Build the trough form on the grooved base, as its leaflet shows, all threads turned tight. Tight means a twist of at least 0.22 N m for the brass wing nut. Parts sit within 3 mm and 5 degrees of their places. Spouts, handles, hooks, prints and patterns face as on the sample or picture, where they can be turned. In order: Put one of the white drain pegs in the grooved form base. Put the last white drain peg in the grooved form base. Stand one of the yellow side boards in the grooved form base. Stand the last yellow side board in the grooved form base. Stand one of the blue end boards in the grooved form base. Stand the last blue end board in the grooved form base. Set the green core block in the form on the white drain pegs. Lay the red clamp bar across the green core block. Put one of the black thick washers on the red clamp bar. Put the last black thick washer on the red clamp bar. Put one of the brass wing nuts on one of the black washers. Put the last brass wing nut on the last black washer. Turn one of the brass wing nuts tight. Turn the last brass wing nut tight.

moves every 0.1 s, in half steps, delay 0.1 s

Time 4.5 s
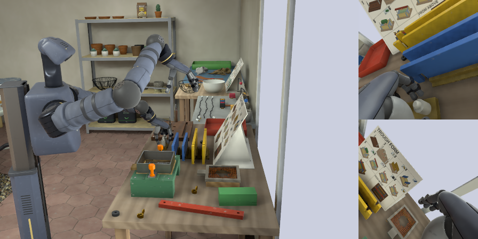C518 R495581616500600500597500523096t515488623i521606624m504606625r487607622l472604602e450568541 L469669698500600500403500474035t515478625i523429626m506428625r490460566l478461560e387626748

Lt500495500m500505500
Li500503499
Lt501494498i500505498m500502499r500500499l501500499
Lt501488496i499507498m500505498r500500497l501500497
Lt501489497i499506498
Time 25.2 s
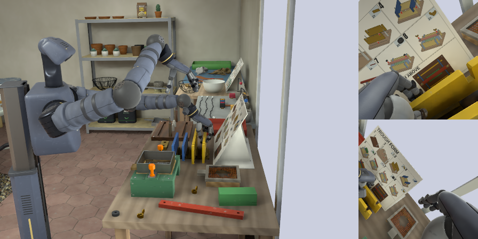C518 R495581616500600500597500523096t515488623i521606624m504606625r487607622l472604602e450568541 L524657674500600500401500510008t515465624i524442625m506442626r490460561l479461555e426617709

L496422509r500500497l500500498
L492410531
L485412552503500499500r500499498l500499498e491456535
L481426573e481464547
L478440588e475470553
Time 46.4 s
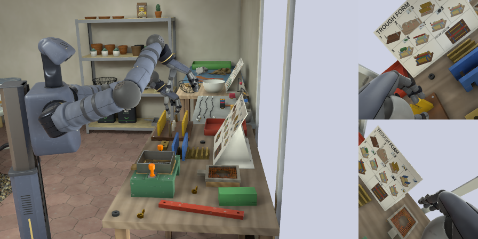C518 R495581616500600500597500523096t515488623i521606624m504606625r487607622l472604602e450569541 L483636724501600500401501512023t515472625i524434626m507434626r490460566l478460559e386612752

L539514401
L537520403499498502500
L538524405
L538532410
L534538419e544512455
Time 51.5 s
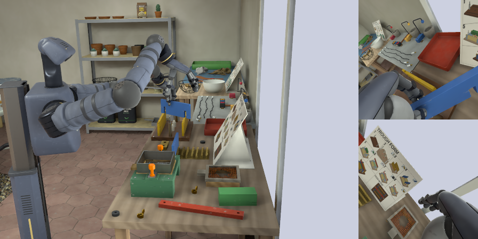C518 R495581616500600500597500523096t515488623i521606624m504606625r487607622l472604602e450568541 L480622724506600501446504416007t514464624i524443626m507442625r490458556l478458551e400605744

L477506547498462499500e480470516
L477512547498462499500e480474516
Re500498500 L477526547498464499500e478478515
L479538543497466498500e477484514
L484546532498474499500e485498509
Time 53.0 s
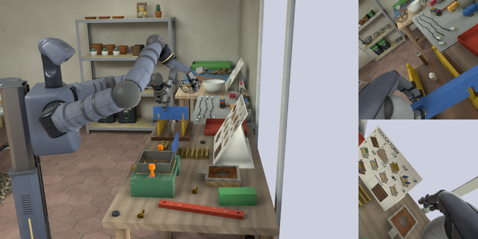C518 R495581616500600500597500523096t515488623i521606624m504606625r487607622l472604602e450569541 L471635742507600501494502400007t514464624i524443626m506442625r490457556l478458551e393599749

L500512500
L500514500
L500522500
L500530500
L498530499
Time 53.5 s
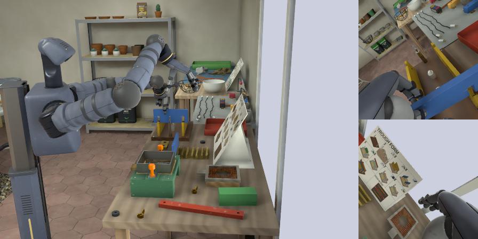C518 R495581616500600500597500523096t515488623i521606624m504606625r487607622l472604602e450569541 L471640742506600501494502400007t514464624i523443626m505442625r490457556l478458551e394601749

L498526499
L500514500
L500504500m500509496
hold
hold
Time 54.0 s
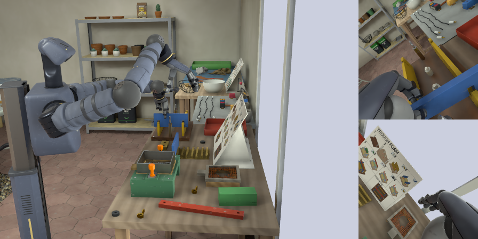C518 R495581616500600500597500523096t515488623i521606624m504606625r487607622l472604602e450569541 L471645742506600501494502400007t514464624i524443626m505442625r490457556l478458551e393603749

L499504502498502499500
L499508502497506498500
L499512502
L500516500
L501524498
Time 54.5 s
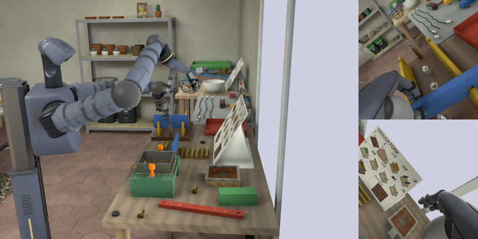C518 R495581616500600500597500523096t515488623i521606624m504606625r487607622l472604602e450569541 L471648742507600500492500400007t514464624i524443626m505442625r490457556l478458551e392604750

L501532498
L498532499
L498528499
L500522500e497502501
L500516500
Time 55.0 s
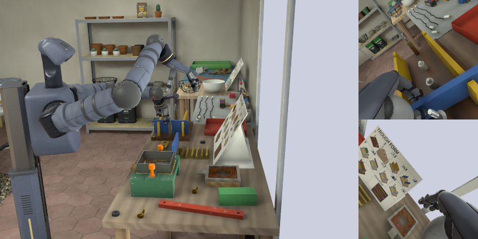C518 R495581616500600500597500523096t515488623i521606624m504606625r487607622l472604602e450569541 L471656742507600500491500400007t514464624i524443626m505442625r490457556l478458551e392607750

hold
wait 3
Lt501490497i499506498m500504498
Lt501500500i500501500m500501500
Lt500501500i500498500m500499500
L500502500t500502500i500497500m500497500
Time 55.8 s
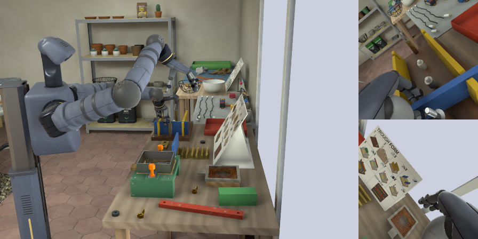C518 R495581616500600500597500523096t515488623i521606624m504606625r487607622l472604602e450568541 L471657742507600500492501400009t514466625i524442626m506442625r490457556l478458551e392607750

Lt500503500i500496500m500496500
Lt500506500i500494500m500494500r500501502l500501501
Lt501504499m500496500r500502504l501503503
Lr500501503l501502505
Lt501500500r500501506
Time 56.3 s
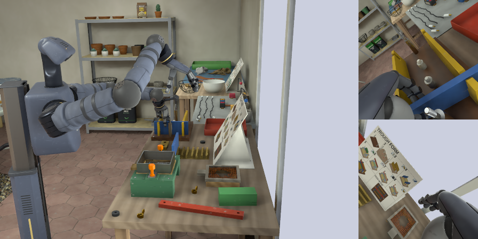C518 R495581616500600500597500523096t515488623i521606624m504606625r487607622l472604602e450568541 L471657742507600500492500400021t515471624i524435626m506435625r490459559l478460553e392607750

Lm501500500l500500502
Lr500501505l500500502
Lr500500502
Lr500500502l500500502
hold
Ll500500502
L500488500t500501500m500499501
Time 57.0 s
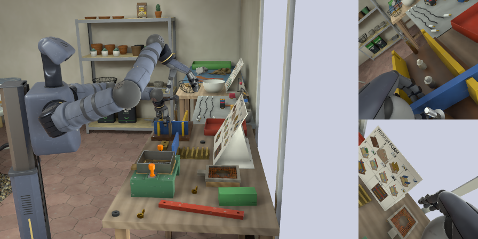C518 R495581616500600500597500523096t515488623i521606624m504606625r487607622l472604602e450568541 L471657742507600500492500400021t515471625i524435626m507435625r490460566l478461558e392607749

L500470500l501500501
L499450497500502500500m500499500
L500434493500506500500
L503430481500516500500
L507440467502526501500
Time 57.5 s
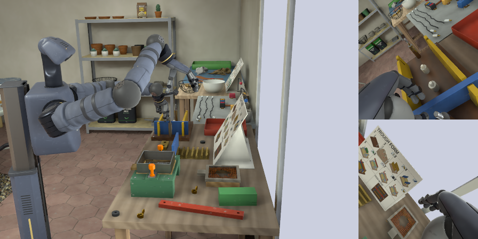C518 R495581616500600500597500523096t515488623i521606624m504606625r487607622l472604602e450568541 L472647741507600500489500401023t515472625i524435626m507434625r490460566l479461559e392604750

L511456457502534501500e503478499
L513470454502536501500e503480499
L512480456503536499500
L511486457503536499500
L511490457500536500500
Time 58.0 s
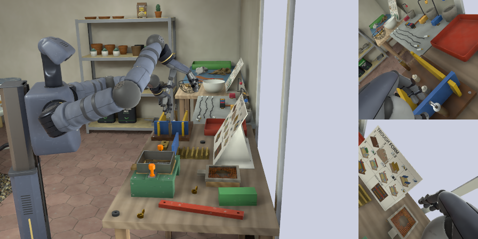C518 R495581616500600500597500523096t515488623i521606624m504606625r487607622l472604602e450568541 L475636730507600500461502408023t515472625i524435626m507434625r490460566l479461559e393599750

L511494454500538500500
L511498454502538501500
L512498456502536501500
L512500456502536501500
L511504457502536501500
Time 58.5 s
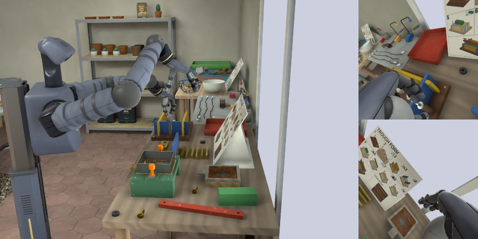C518 R495581616500600500597500523096t515488623i521606624m504606625r487607622l472604602e450568541 L478635718506600499432503427023t515472625i524435626m507434625r490460566l479461559e394599749

L511506457500536500500
L512506456500536500500e508496495
L512508456502536501500
L511508454502536501500
L510514456501536503500
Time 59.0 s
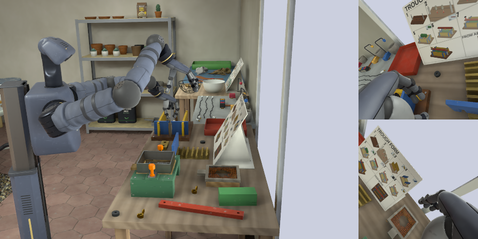C518 R495581616500600500597500523096t515488623i521606624m504606625r487607622l472604602e450568541 L481636706504600499411503454023t515472625i524435626m507434625r490460566l479461559e396599748

L511514457501536503500
L512518456502536501500
L512520456502536501500
L511526457501534503500
L511532457501534503500
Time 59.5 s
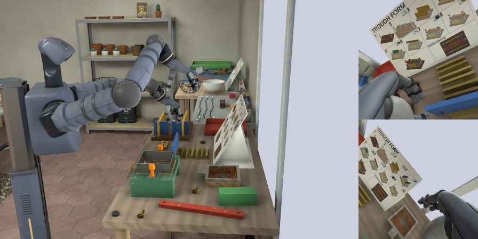C518 R495581616500600500597500523096t515488623i521606624m504606625r487607622l472604602e450568541 L484641694501600500401501487023t515472625i524435626m507434625r490460566l479461559e399601745

L510536463500530500500
L506540476500522500500
L502532487500512500500
L501516496
hold
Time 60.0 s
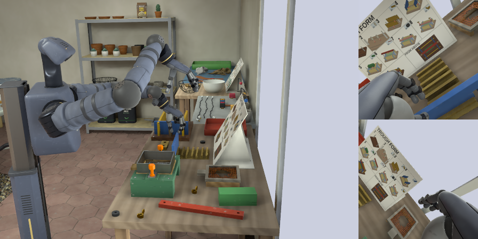C518 R495581616500600500597500523096t515488623i521606624m504606625r487607622l472604602e450568541 L487650686500600500401500510023t515472625i524435626m507434625r490460566l479461559e402606743

L500498500
hold
L502506501e499494502
L503522502
L503532502
L500536500
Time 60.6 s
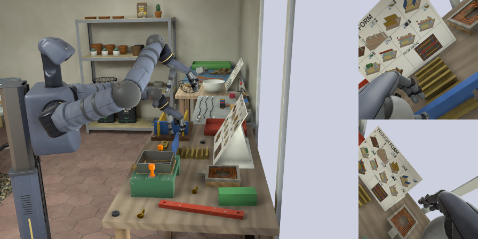C518 R495581616500600500597500523096t515488623i521606624m504606625r487607622l472604602e450568541 L487652686500600500401500510023t515472625i524435626m507434625r490460566l479461559e402606743

L500532500
L498530499
L498522499
hold
hold
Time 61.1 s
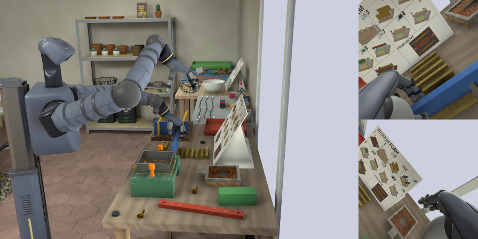C518 R495581616500600500597500523096t515488623i521606624m504606625r487607622l472604602e450568541 L487661686500600500401500510023t515472625i524435626m507434625r490460566l479461559e402610742

hold
Lt500494500i500507499m500505500
hold
Lt500494500i500506500m500505500
Lt500495500i500505500m500505500
Lt500497500i500499500m500505500
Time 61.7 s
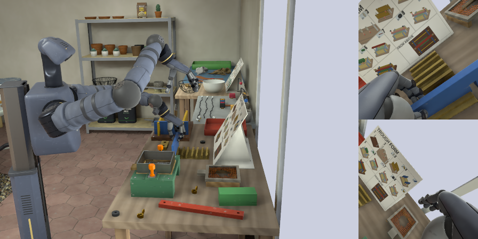C518 R495581616500600500597500523096t515488623i521606624m504606625r487607622l472604602e450568541 L487661686500600500401500510012t515467625i524441625m507439625r490460566l479461559e402610742

Lt500500499i500499499m500505500
Lt500494498i499504499m500501499
Lt501486496i499508498m499504497r500500498l500500499
Lt502479493i498511497m499507496r500500497l500500497
Lt502478492i498511496m499509496
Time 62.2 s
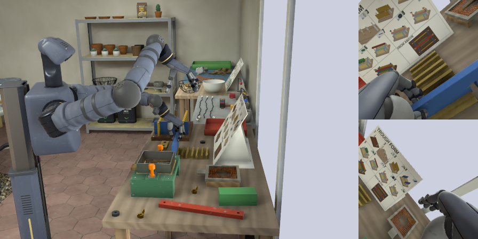C518 R495581616500600500597500523096t515488623i521606624m504606625r487607622l472604602e450568541 L487661686500600500401500510008t515465624i524442625m507442625r490460566l479461559e402610742

L500490500r500500497l501500497
L500470500r500500497
L500450500r500500497l501499498
L500438500i498512496r500500497l500500498
L499424504500498500500
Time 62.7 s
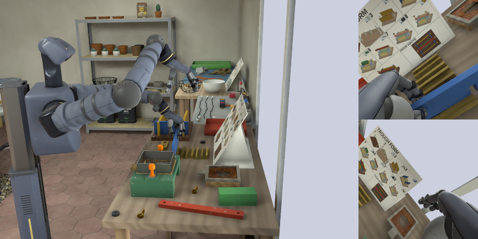C518 R495581616500600500597500523096t515488623i521606624m504606625r487607622l472604602e450568541 L487655686500600500401500510007t515464624i524443626m506442625r490460561l479460555e402608743

L497408515500492500500r500499497l500500498e499454504
L497402534500486500500e491450511
L494410553500478500500e480456516
L492426571500470500500r499499498l500499499
L492442581499466497500
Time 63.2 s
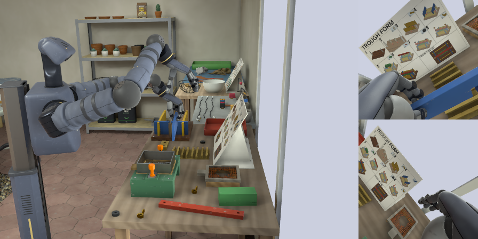C518 R495581616500600500597500523096t515488623i521606624m504606625r487607622l472604602e450568541 L486632693501600500400501500007t515464624i524443626m506442625r491459558l479460552e400597745

L492460585499464497500
L491472587500464500500t503480492r500498499l500499499
L491480587500464500500
L492488585499464497500
L492494585499464497500e474496514
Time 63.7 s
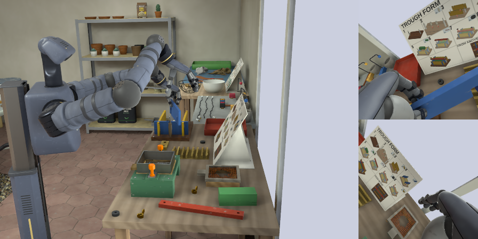C518 R495581616500600500597500523096t515488623i521606624m504606625r487607622l472604602e450568541 L484622716502600500406502467007t515464624i524443626m506442625r490457556l478459551e393594750

L491498587501464498500e475494512
L491500587501464498500e479496510
L490504584498462499500
L490508584498462499500
L492510585499464497500
